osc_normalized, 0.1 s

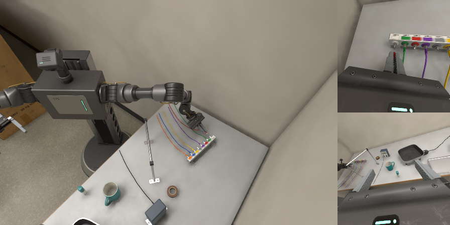R 467 -83 425, 50 78 -39, 83 -55 -5, 110. L 170 815 56, 45 65 -61, 66 -70 -26, 5. Base. Camera 873 583 1144, -62 0 -78, -1 100 0

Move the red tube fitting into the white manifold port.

[0.000, 0.000, 0.000, 0.000, 0.000, 0.000, -1.00, 0.008, 0.014, -0.018, 0.000, 0.000, 0.000, 1.00, 0.000, 0.000, 0.000]
